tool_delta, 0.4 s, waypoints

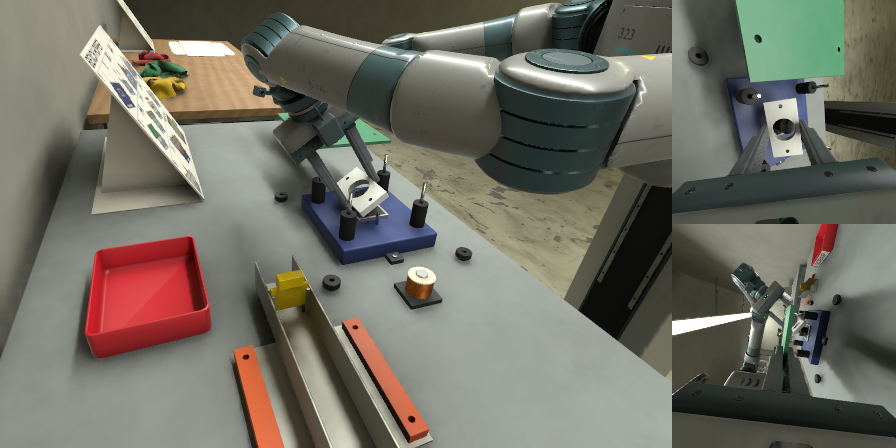R -23 244 862, 39 0 -92, 0 100 0, 6. L 57 289 613, 50 83 24, 75 -56 35, 55. Base. Camera 1175, 4 51 86, 100 -7 0

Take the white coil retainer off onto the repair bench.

R500499500502500500495 L500500466534500499489 B500500500
